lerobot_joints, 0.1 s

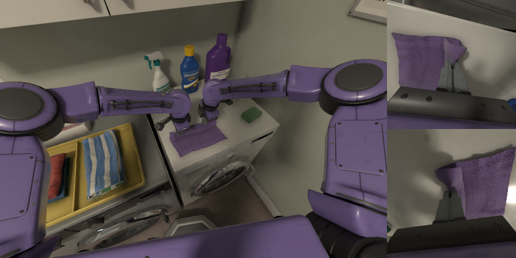R joints 121 26 46 94 -50 -64 -37, 562 -131 47, 16 5 -99, -94 -30 -17, 4. L joints 116 8 57 89 -51 -75 21, 518 0 46, 16 5 -99, 94 31 17, 6. Torso joints 706. Base. Head -8 52. Camera 124 -10 564, 61 -9 -79, -14 -99 0
{"right_j1.pos": 121.1, "right_j2.pos": 26.5, "right_j3.pos": 46.4, "right_j4.pos": 94.0, "right_j5.pos": -49.8, "right_j6.pos": -64.1, "right_j7.pos": -37.4, "right_grip.pos": 4, "left_j1.pos": 115.8, "left_j2.pos": 7.9, "left_j3.pos": 57.0, "left_j4.pos": 89.0, "left_j5.pos": -50.6, "left_j6.pos": -75.4, "left_j7.pos": 20.9, "left_grip.pos": 6, "t1.pos": 705.5, "forward.pos": 0.0, "left.pos": 0.0, "turn_left.pos": 0.0, "pan.pos": -8.0, "tilt.pos": 52.1}

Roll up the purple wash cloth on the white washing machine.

{"right_j1.pos": 126.3, "right_j2.pos": 30.8, "right_j3.pos": 42.0, "right_j4.pos": 105.8, "right_j5.pos": -64.7, "right_j6.pos": -52.5, "right_j7.pos": -30.2, "right_grip.pos": 1, "left_j1.pos": 120.7, "left_j2.pos": 5.1, "left_j3.pos": 54.2, "left_j4.pos": 96.8, "left_j5.pos": -59.5, "left_j6.pos": -70.8, "left_j7.pos": 31.2, "left_grip.pos": 8, "t1.pos": 705.6, "forward.pos": 0.0, "left.pos": 0.0, "turn_left.pos": 0.0, "pan.pos": -7.9, "tilt.pos": 52.1}
